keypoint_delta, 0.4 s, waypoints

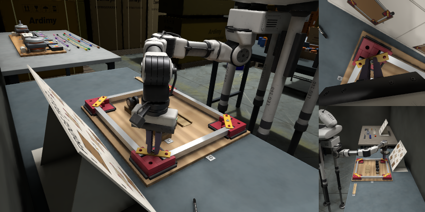R 0 372 479, 0 100 0, -97 0 24, 9. Base. Camera 420, 2 45 89, 100 -5 0

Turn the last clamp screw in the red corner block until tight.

R500500500483500490517500509 B500500500
